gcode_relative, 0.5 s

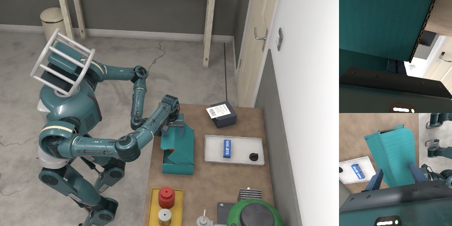R 504 -15 188, 7 0 -100, -100 -2 -7, 71. L 517 106 101, 99 4 -9, -4 100 -1, 2. Base. Camera 577 -1166 1547, -5 69 -73, 100 9 1

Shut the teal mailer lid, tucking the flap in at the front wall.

T1 G91 G1 X15.7 Y0.4 Z-20.5 A0.2 B0.0 C0.0 S51.5
T2 G91 G1 X0.0 Y0.0 Z0.0 A0.0 B0.0 C0.0 S3.5
